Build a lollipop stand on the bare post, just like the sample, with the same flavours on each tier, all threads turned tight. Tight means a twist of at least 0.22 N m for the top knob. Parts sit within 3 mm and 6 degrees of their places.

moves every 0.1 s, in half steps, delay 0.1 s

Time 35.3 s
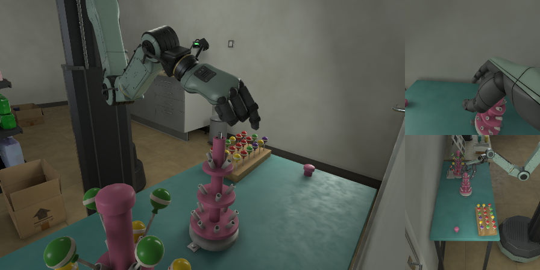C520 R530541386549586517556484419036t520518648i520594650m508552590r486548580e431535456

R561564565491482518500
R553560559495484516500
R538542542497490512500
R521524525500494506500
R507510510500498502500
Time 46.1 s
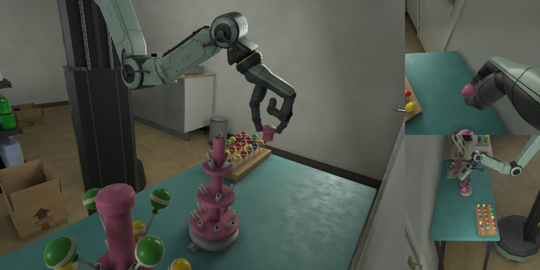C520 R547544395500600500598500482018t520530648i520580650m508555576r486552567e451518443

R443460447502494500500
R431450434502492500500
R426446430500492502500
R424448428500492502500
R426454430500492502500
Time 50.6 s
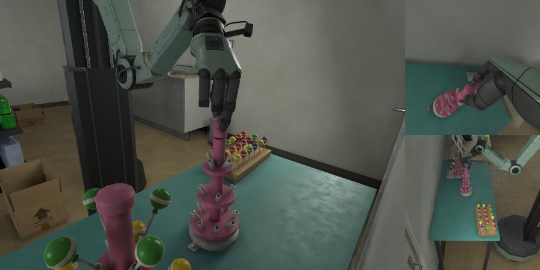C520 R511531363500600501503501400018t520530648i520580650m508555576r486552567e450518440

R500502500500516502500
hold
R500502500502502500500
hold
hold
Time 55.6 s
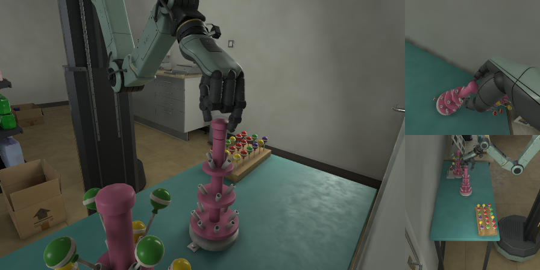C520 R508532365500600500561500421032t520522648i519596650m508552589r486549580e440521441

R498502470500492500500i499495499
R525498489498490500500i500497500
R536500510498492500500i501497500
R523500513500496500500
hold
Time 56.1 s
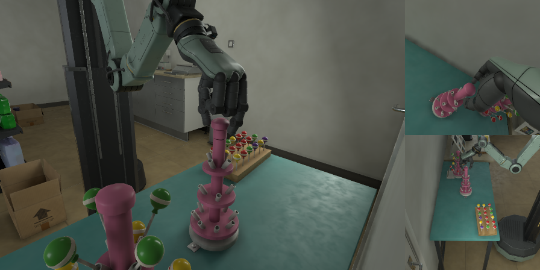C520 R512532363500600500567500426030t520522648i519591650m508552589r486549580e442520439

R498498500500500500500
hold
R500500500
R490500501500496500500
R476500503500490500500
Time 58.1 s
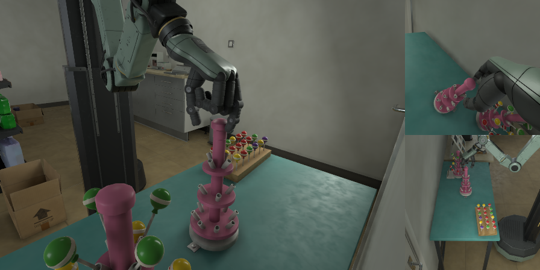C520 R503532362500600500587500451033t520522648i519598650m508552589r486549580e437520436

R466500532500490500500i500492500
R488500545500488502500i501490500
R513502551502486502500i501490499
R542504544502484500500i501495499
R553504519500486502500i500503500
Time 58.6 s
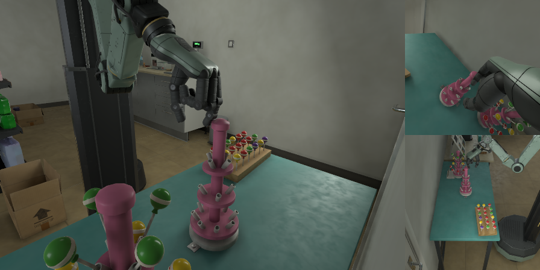C520 R501532371501600500591499460025t520522648i520581649m508552589r486549580e434522440

R549504487502488502500i499507501
R532504460502490500500i499508501
R507500446500490498500i498510501
R485500441498490500500i496513501
R463502446498494500500i496509500
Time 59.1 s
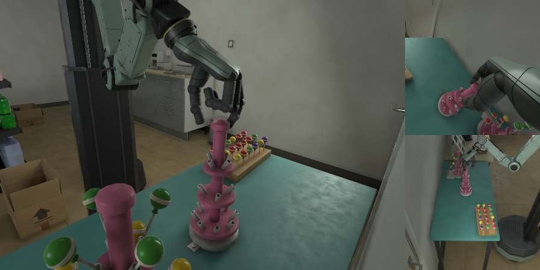C520 R508532364500600500596500472032t520522648i521596650m508552589r486549580e439518431

R450504469500494500500i497498500
R452500503500490500500i499494500
R464498528500488500500i500493500
R473498515500490500500i500493500
R482502493502488502500i501487500
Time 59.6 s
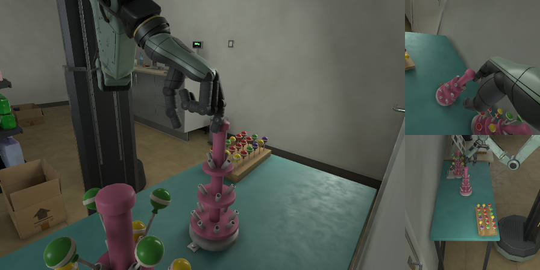C520 R496533361501600500598499478033t520522648i518596650m508552589r486549580e434518431

R512502473500486502500i501490499
R544498462500486500500i501498499
R559500475500488500500i500501500
R562500501500490500500
R550498533500490500500
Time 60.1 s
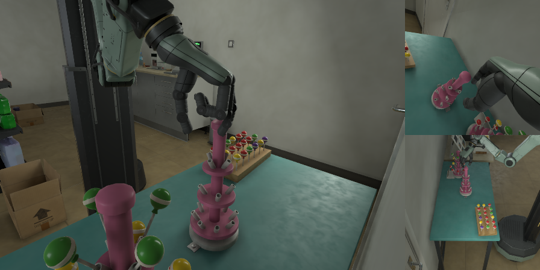C520 R507533356500600501600500491029t519522648i519590650m508552589r486549580e441513423

R533496550498492500500
R514498535498494498500
hold
hold
hold
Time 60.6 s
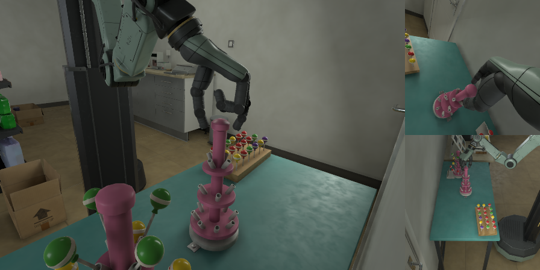C520 R512533363500600500600500495029t520522648i519590650m508552589r486549580e442514426

hold
hold
R500498502
hold
R500500500
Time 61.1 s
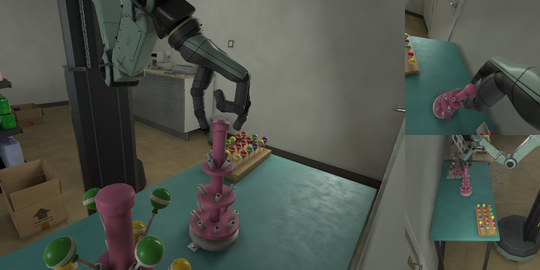C520 R512533363500600500600500495029t520522648i519590650m508552589r486549580e442514426

hold
hold
R500500500500504502500t500503500i500496500
R500500500500506502500t500504500i500494500
R502500500
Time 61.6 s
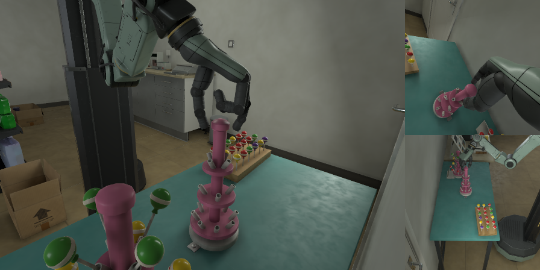C520 R512533363500600500600500493026t520524648i519587650m508552589r486549580e442514426

Rt500503500i501494500
Rt500503500i501494500
Rt500503500i501494500
Rt500503500i501494500
Rt499500500i500498499
Rt500509498i501490497m500500498r500500498
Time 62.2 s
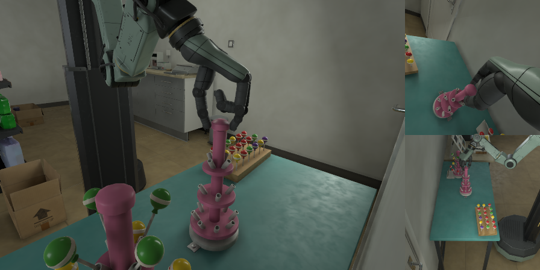C520 R512533363500600500600500493019t520528649i521580651m508552589r486549580e443514426

R498500500502504500500t501519496i502481494m500500496r500500496
R498500500500522500500t502525493i504475492
R498500500500540500500m500500496r500500496
R498498500500546500500t504524493i504475492m500500496r500500497
R498500498500548500500t507524494m500500496r500500497
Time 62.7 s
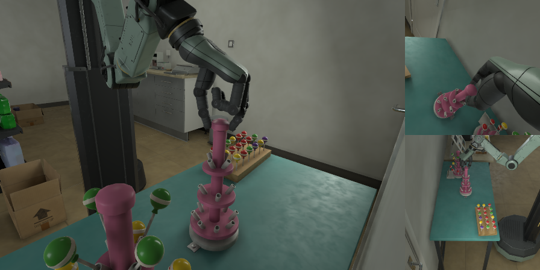C520 R512533363500600501595501468016t515530648i522579650m508552584r486549574e441517431

R498500498498548500500t509524494m500500496r500501497
R498500498498548502500m500500496r500501497
R498500500500550502500
R496500498500550500500t511525493m500500497r500501497
R496500498498548500500
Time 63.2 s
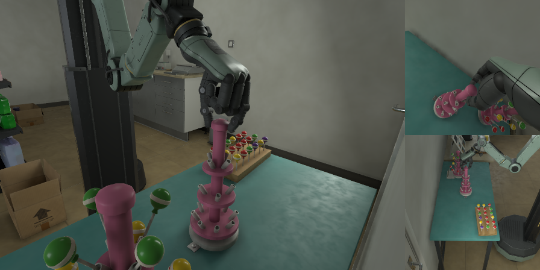C520 R512533363500600501571500429016t513530648i522578650m508552578r486550570e441520438

R494500498498544502500t514525493m500501498r500501498
R494500498500530502500
R494500498500514502500
Rt515525493i501477492m500501499r500501499
hold
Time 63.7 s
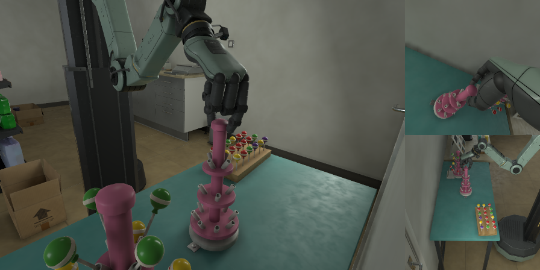C520 R512533363500600500554500416016t514530648i522578650m508554576r486551568e443520440

Rt515525493
hold
R496500502502506500500
R496500500502522500500
R496502500500538502500
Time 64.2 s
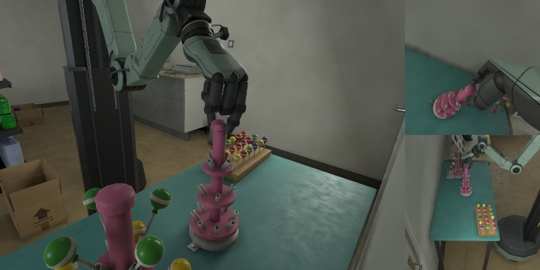C520 R512533362500600500549500413017t515530648i521578650m508554575r486552567e443520441

R496502502500544502500t516526493i503478493
R496502502500542502500
R496502502500530502500
R500502504502514500500
hold
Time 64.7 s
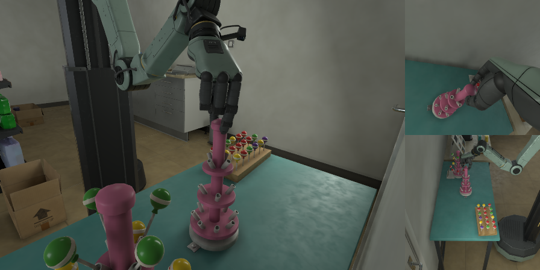C520 R511532362500600500522500402017t517530648i521578650m508554575r486552567e446519442

R504502504
hold
Rt516526492
R504502504502506500500
R504502504502522500500
R502502504500540502500
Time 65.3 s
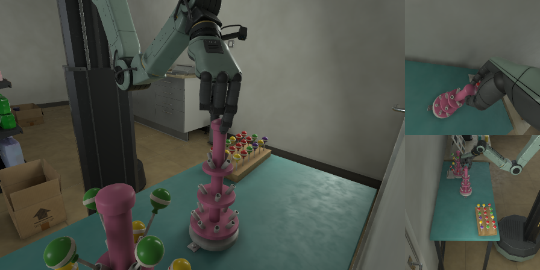C520 R511532362500600500518500402017t520530648i521579650m508554575r486552567e448519441

R502504504500550502500
R498504502502550502500t508524493
R494502504502548502500t501520494
R490502505502544502500t495514496i503476492
R490502507502528502500
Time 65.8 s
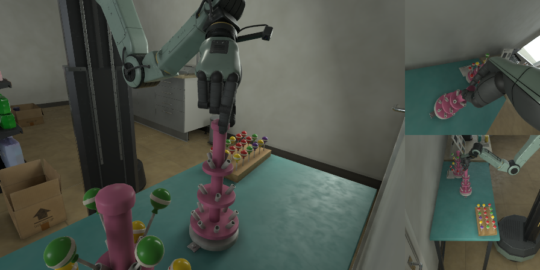C520 R513532362501600499475499403006t533540646i521577650m508554575r486552567e456515439

R487502509502512502500t489513496
R487502509502506502500
hold
hold
R485504509t495510497i503483495
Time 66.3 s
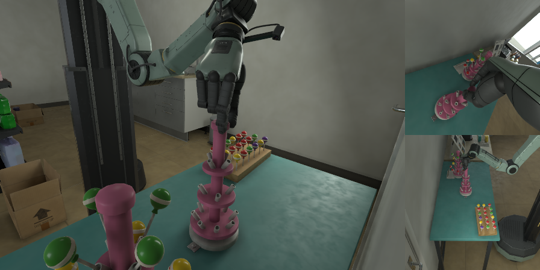C520 R513532362501600499466499406006t531539646i521576649m508554575r486552567e457514439

Rt498503499i501494498
R485506509t500499500i500501500
R485506509
Rt498499500i499500500
Rt496498500
Rt494496501i499500500
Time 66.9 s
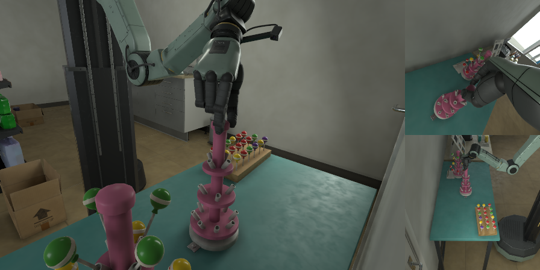C520 R512532362501600499465499406009t536538646i521580650m508554575r486552567e457515439

R494500506t491490502i499505499m500499504r500499503
R494476506502498502500t488485502i499508499m500498508r500497507
R499452510498496502500t486486501i499508499m500498509r500497508
R512454541488486503500t490493501i499504500m500499508r500498508
R520476581480476507500t496500501i500500501m500500506
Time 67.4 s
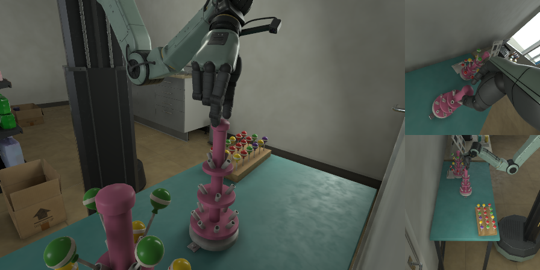C520 R512526364500600497468497405029t521522648i519589649m508552584r486549575e458515441

R520508607475472509500r500500504
R518534617476472507500m500501502
R512550615478474505500
R508558611482478505500m500500501
R504562606486482503500
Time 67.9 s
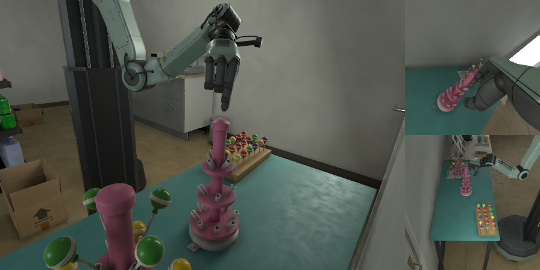C520 R516531393497596474492474404027t519524649i519588650m508552589r486548580e441525462

R504564606488482503500
R500566608490484503500
R496568606494488502500
R495572600498490500500
R493576596500492500500
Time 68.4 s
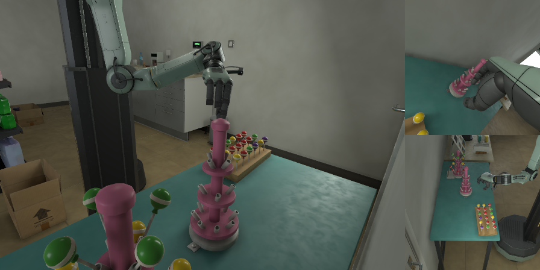C520 R516549422500593463506463407027t519524649i519588650m508552589r486548580e426527470

R491578592502496500500
R491576584506498498500
R490572566
R490562544506502500500
R495546522506502498500
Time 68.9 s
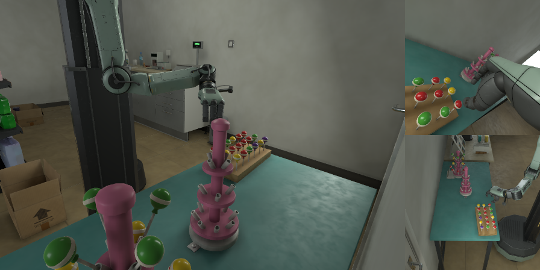C520 R514568443502593463508463407027t519524649i519588650m508552589r486548580e423527471

R498528508506500498500
R498514502
hold
R500502500
hold
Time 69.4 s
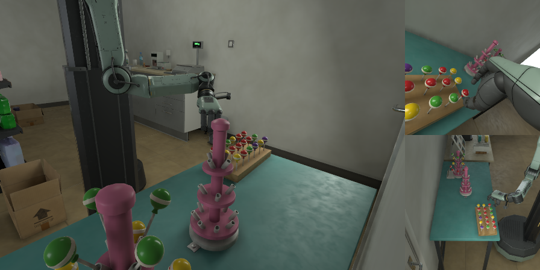C520 R514574445503594466507466406027t519524649i519588650m508552589r486548580e423528471

hold
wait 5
R500516492t500505500i500495500
R501532486t500506500i500494500
R501534484t500506500i501494500
R501526486t500505500i501494500
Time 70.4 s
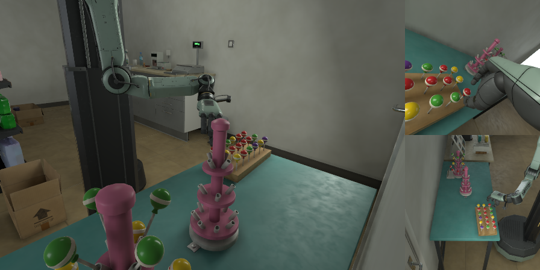C520 R514579443502594466507466406020t519528649i520584650m508552589r486548580e423528471

R500514492t500505500i501494500
R500504498t500505500i500494500
Rt500506500i500494500
Rt500505500i501494500
Rt500502499i500497499
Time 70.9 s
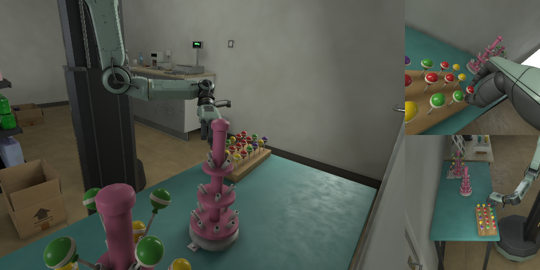C520 R514581442503594466507466406010t520534649i521576651m508552589r486548580e423528471

Rt500506498i501494498m500500499r500500499
Rt501510497i501490497m500500496r500500496
R500496500t501512497i502490497
R500472500i502489497m500500496r500500496
R502446496m500500496r500500497
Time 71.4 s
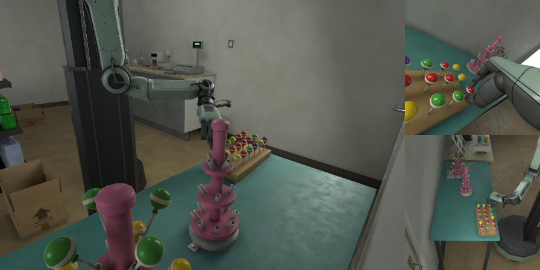C520 R514580442502594466507466406009t519535649i521575650m508552586r486549576e422528471

R512440469498504504500m500500496r500500497
R522446435496506508500m500500496r500501497
R531464406497506512500m500500496r500501497
R536482388497506512500
R537492380499506512500m500500497r500501497
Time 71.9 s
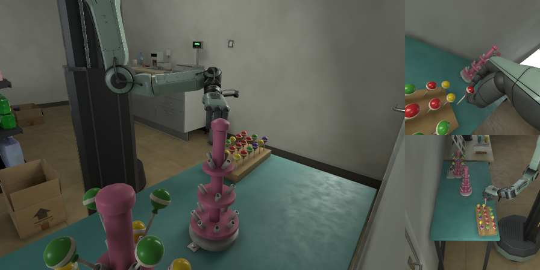C520 R519567426495594465506465406009t519535649i521575650m508552579r486549571e432527470

R537496378501506512500
R535496378503504512500m500501498r500501497
R533496378505502512500
R531496375509500511500
R529496375513500511500
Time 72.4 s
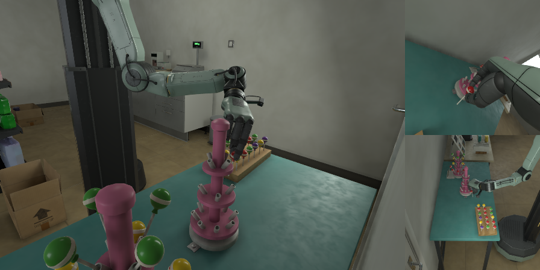C520 R528566392481594470506471405009t519535649i521575650m508553577r486551568e452521459

R527494375515498513500
R525492375515496513500
R520492381517496511500
R514490391520494509500
R501492404518494509500
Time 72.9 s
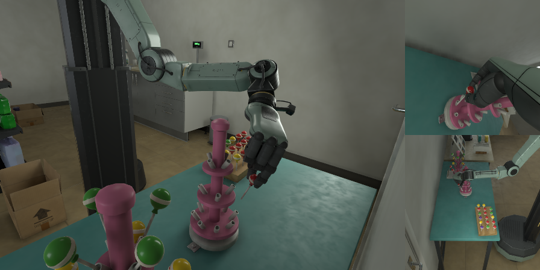C520 R534564358470594486510488401009t519535649i521575650m508553576r486551567e471506437

R490498419516494509500
R487506451514496505500
R487512483508496502500t502511497m500501499r500501500
R492514502504498502500
R496508504
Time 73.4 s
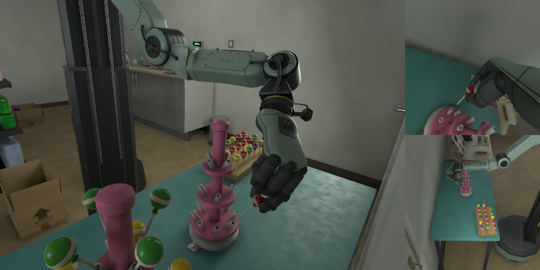C520 R531565344464593496515502401010t520535649i521575650m508554576r486551567e475498427

hold
hold
R493516510496498498500
R487530519494498496500
R483534521494498498500
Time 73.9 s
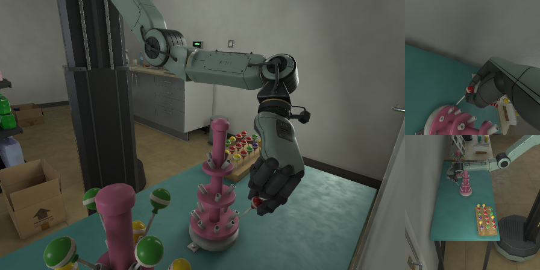C520 R530568346464593495515500401010t520535649i521575650m508554576r486552567e472502429

R487530515
R487528513
R489524509
R494514506
hold
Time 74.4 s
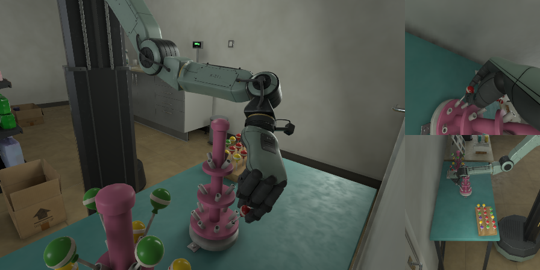C520 R527576349465593493516498401010t520535649i521575650m508554576r486552567e469506432

hold
hold
R500502500502496500500t502508498i501492498
R500502500504494500500t500503499i500497499
R498502500502496500500t500499500i500501500
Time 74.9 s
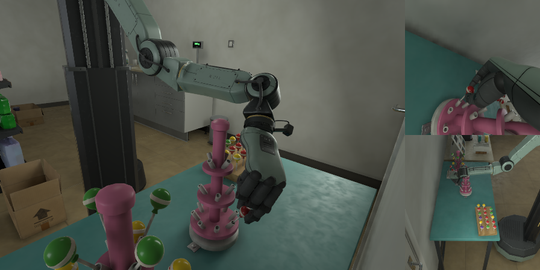C520 R527576349465593493518499402010t520535649i521575650m508554576r486552567e468506432

hold
Rt500499500
Rt500499500i500501500
Rt500497500i500503500
R502496500t500493500i499508499m500498503r500499503
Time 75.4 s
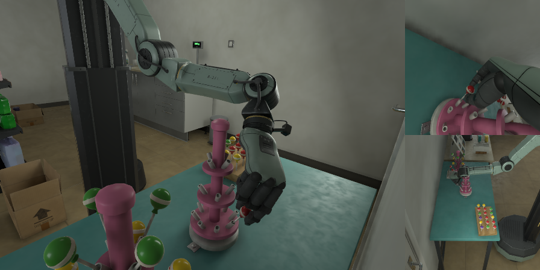C520 R526576350465593493519499402014t520533649i521578650m508554576r486552567e468506432

R510472503t500491500i499510499m500498508r500499506
R519448511500500498500i499508500m500498509r500499506
R526440539502500494500m500499508r500499507
R526444570503500490500m499500506r500499506
R523456593503500488500r500498505
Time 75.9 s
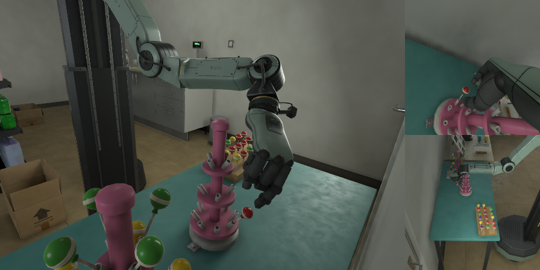C520 R532564358470595493519499402026t520524649i520588650m508552587r486550577e467509437

R518472611505500488500
R516486619505500488500m500501502
R513496621505500488500
R513504623505500488500
R511508623505500488500
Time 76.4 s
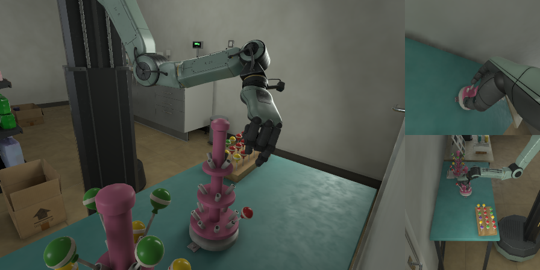C520 R537560391482598495520499402027t520524649i520588650m508552590r486548579e458518453

R509514623505500488500
R509520623505498486500
R508526619505498486500
R506532612507500488500
R505538594507500490500
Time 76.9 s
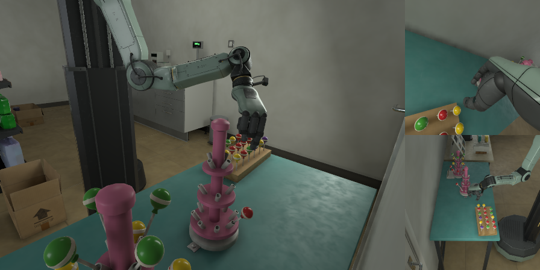C520 R540565424495600498521499402027t520524649i520588650m508553590r486548579e448523465

R504540574505500490500
R503536546
R501526520502500496500
R500516506
hold
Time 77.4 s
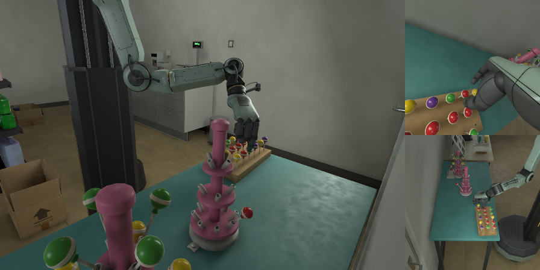C520 R541574435500600500521500402027t520524649i520588650m508553590r486548579e444524468

hold
R500500500
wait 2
R500516500t499501500i499499500
R500530498t500504500i500495500
R500534498t500505500
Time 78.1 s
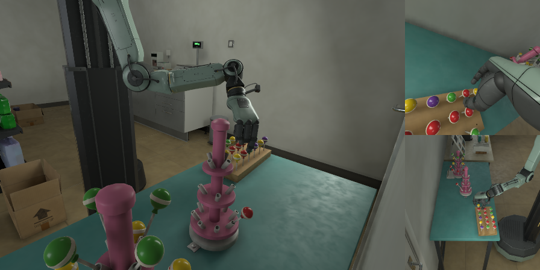C520 R541576435500600500521500402026t519525649i520588650m508553590r486548579e444524468

R500528500i500494500
R500516500t499504500i500494500
Ri500494500
Rt500504500i501494500
Rt500504500i501494500
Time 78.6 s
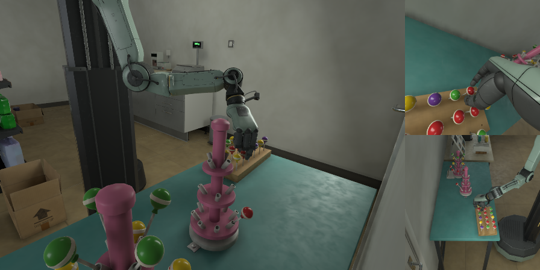C520 R541581435500600500521500402016t519531649i520579650m508553590r486548579e444524468

Rt501504500i501494500
Rt500504500i500494500
Rt500502500i500497499m500500499
R498496500t501506498i501494497m500500497r500500498
R498472500t501510497i502490496m500499496r500500496
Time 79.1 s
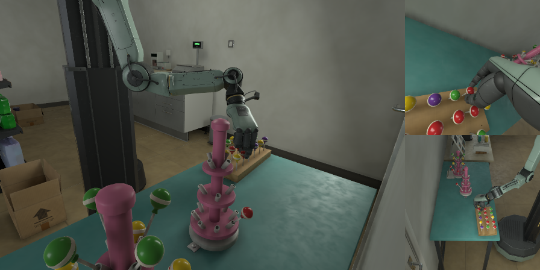C520 R541581435500600500521500402011t519533649i521574651m508553589r486548579e444524468

R500446494502500500500t501511497m500500496
R506432466510500503500i501491498m500500496r500500496
R512428435518500505500m500500496r500500497
R511434406524500503500m500500496r500501497
R508444388526498503500m500500496r500501497
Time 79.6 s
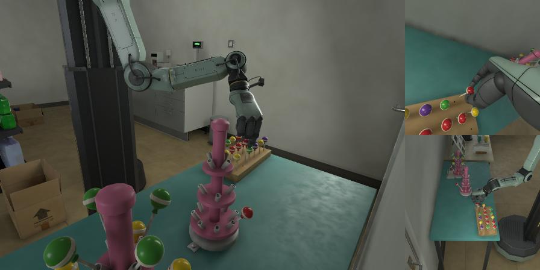C520 R542565426499600510521510403010t519534648i521574650m508553583r486548573e450522462

R501454380524498503500
R495460378520498503500m500500496r500501497
R489466377518498501500
R483472377518498499500
R477478375516498499500m500501498r500501498
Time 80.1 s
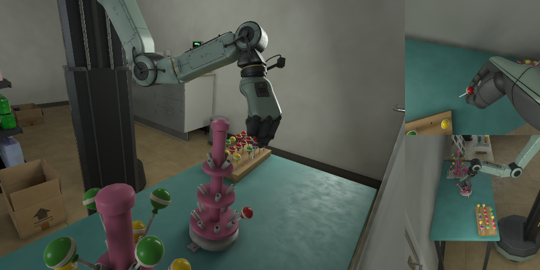C520 R541553393496595531522531408010t519534648i521574650m508553577r486550569e461513441

R471484374514498499500
R464492380512498499500
R456500381510496499500
R450508383508496496500
R446516389508496496500
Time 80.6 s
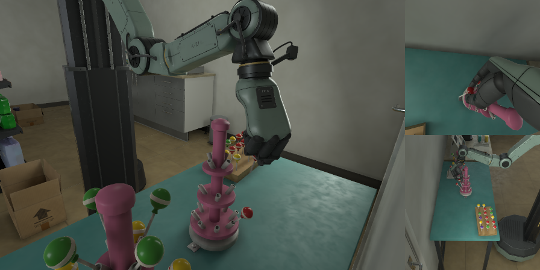C520 R531551359496589545526544414010t519534648i521574650m508554576r486551568e463501418

R440528397506496496500
R437538408502496494500
R445548437500496496500
R458552464498496496500
R475542489
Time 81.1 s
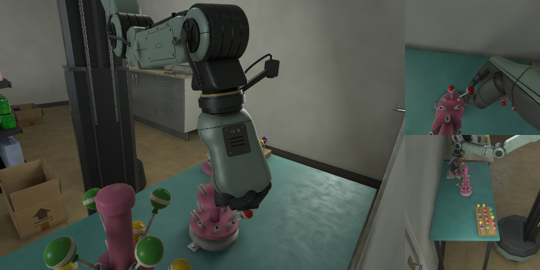C520 R515561335497586550532549419010t519534648i521574650m508554576r486551568e457492403

R490526503
R500514508498500500500
R502508504
hold
hold
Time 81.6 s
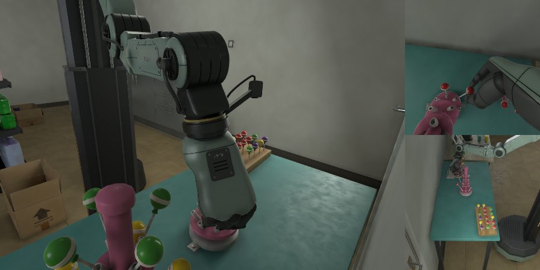C520 R513566335497587549533548418010t519534648i521574650m508554576r486551568e456493404

hold
R501512510500498502500
R503524516
R503522514500498502500
R502514508
